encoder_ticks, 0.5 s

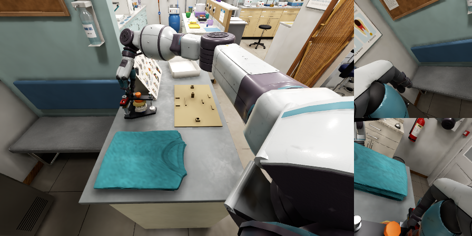R joints 109 46 -91 61 129 -92 -96, 780 -341 150, -4 4 -100, -35 93 6, 0, tips 20 45 153, 27 72 155, 9 56 78. L joints 105 38 -45 106 60 -111 48, 720 175 467, 1 0 -100, -100 0 -1, 119, tips 22 14 152, 30 -130 154, 6 -130 154. Torso joints 487. Base. Head -47 45. Camera 166 -59 574, 48 -51 -71, -73 -68 0
3286,2569,1016,2738,3521,1001,955,0,20,45,153,27,72,155,9,56,78,3248,2485,1541,3253,2734,789,2598,119,22,14,152,30,-130,154,6,-130,154,487,0,0,2048,1515,2565

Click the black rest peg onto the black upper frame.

3286,2570,1016,2740,3520,1001,955,0,23,64,147,27,55,148,9,56,78,3248,2485,1541,3253,2734,789,2598,119,22,14,152,30,-130,154,6,-130,154,487,0,0,2048,1515,2565
